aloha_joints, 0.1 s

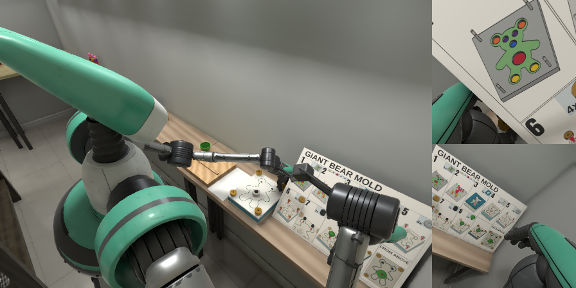R joints 2 66 46 128 78 -106 20, 338 -401 369, 0 0 -100, 100 0 0, 96, tips 15 -12 123, 21 106 124, 4 106 125, -13 107 122, -28 104 102. L joints 51 1 -55 70 9 -77 54, 579 -48 68, 0 0 -100, -100 -6 0, 23, tips 14 -28 125, 24 -67 125, 6 -66 126, -10 -40 66, -22 -39 60. Torso joints 347. Base. Camera -12 -479 810, 42 68 -60, 83 -55 -3
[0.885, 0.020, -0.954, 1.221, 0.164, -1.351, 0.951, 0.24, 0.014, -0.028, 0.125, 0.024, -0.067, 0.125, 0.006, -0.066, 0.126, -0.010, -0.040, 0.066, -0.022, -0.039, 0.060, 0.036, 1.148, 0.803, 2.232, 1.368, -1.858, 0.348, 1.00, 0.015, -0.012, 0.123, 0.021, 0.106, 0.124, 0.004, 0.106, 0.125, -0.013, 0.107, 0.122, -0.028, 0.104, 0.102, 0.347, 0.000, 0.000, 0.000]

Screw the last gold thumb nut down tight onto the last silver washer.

[0.889, 0.108, -0.947, 1.263, 0.382, -1.190, 0.579, 0.06, 0.016, -0.040, 0.122, 0.023, -0.063, 0.124, 0.006, -0.062, 0.124, -0.010, -0.040, 0.063, -0.021, -0.039, 0.057, 0.036, 1.150, 0.800, 2.231, 1.368, -1.856, 0.349, 1.00, 0.015, -0.012, 0.123, 0.021, 0.106, 0.124, 0.004, 0.106, 0.125, -0.013, 0.107, 0.122, -0.028, 0.104, 0.102, 0.347, 0.000, 0.000, 0.000]
